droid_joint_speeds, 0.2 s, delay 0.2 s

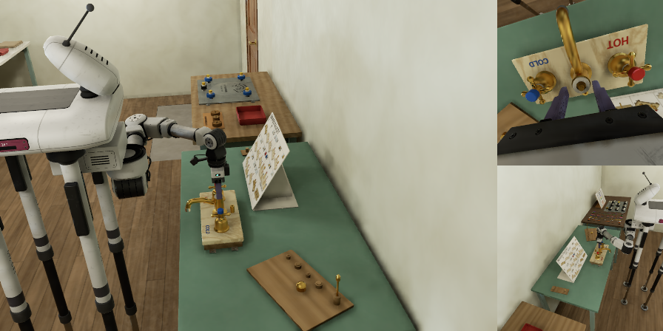R joints -94 96 81 136 79 92 -41, 536 142 142, 0 0 -100, 3 100 0, 45. Torso joints 674. Base. Camera 465 -1314 1027, 11 88 -47, 99 -14 -3

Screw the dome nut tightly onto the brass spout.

[0.71, 0.06, 0.06, -0.13, 0.02, -0.07, 0.09, 0.56, 0.000, 0.000, 0.000, 0.00]
